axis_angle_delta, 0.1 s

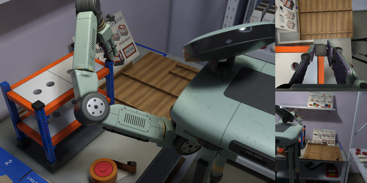R 644 -96 388, -2 -37 -93, -100 6 0, 31. Base. Camera -35 729 1043, 42 -65 -63, -83 -56 2

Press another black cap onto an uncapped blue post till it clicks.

position: 0.0 0.2 -1.1; rotation: 0.53 -0.84 0.09 0.4; gripper: 2.2
